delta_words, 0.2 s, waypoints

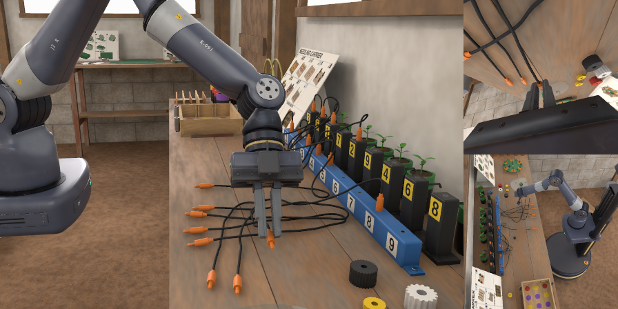R 59 309 605, 4 80 -60, 100 0 7, 11. Base. Camera 373, 0 30 96, 100 0 0

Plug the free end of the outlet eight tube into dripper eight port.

R right 43 up 50 away 4 tipaway 12 cw 13 close 11 B500500500
